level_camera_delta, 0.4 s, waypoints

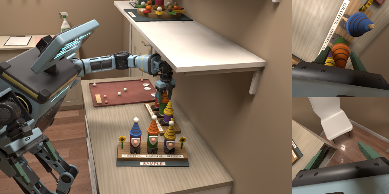R -312 653 689, 50 82 -28, -48 0 -88, 110. L 145 784 1434, 1 100 0, 84 -1 55, 65. Base. Camera 920, 2 48 88, 100 -5 0

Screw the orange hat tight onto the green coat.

R500500500 L500500500500492500500 B500500500
